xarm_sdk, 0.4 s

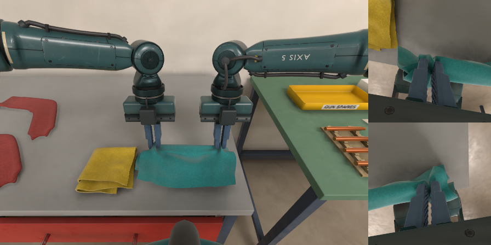R 420 -92 298, -21 0 -98, 1 -100 0, 6. L 420 77 298, -21 0 -98, 0 -100 1, 7. Base. Head 0 41. Camera 113 0 636, 75 0 -66, 0 -100 0
right.set_servo_cartesian([420.4, -91.7, 297.6, -179.8, 12.0, 0.3])
right.set_gripper_position(48)
left.set_servo_cartesian([420.1, 76.9, 298.3, 179.7, 12.1, -0.2])
left.set_gripper_position(58)
base.move(0.0, 0.0, 0.0)
head.move(0.1, 41.3)

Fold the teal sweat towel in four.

right.set_servo_cartesian([443.3, -91.6, 254.9, -179.8, 7.4, 0.2])
right.set_gripper_position(44)
left.set_servo_cartesian([442.9, 76.8, 255.3, 179.6, 7.7, 0.1])
left.set_gripper_position(34)
base.move(0.0, 0.2, 0.0)
